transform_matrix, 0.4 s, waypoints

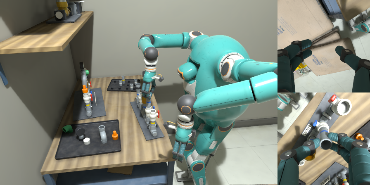R 383 79 210, 5 5 -100, 67 74 7, 13, tips 0 -14 144, 12 16 145, -12 17 146. L 303 444 143, 0 -1 -100, -59 -81 1, 48, tips 0 33 145, 12 -32 146, -12 -32 147. Base. Camera 522 987 745, -8 -87 -49, -99 10 -3
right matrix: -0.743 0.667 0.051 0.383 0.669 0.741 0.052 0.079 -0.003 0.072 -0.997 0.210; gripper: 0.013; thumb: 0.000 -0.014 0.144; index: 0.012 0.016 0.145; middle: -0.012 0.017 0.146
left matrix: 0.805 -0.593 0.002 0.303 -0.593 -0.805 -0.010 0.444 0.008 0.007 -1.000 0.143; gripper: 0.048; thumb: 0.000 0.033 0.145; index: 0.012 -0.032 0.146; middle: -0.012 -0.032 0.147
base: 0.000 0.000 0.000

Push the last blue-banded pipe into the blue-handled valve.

right matrix: -0.743 0.668 0.046 0.382 0.670 0.741 0.045 0.078 -0.004 0.064 -0.998 0.198; gripper: 0.000; thumb: 0.000 -0.007 0.140; index: 0.012 0.010 0.144; middle: -0.012 0.010 0.144
left matrix: 0.805 -0.593 0.003 0.304 -0.593 -0.805 -0.010 0.444 0.008 0.006 -1.000 0.143; gripper: 0.047; thumb: 0.000 0.032 0.145; index: 0.012 -0.033 0.146
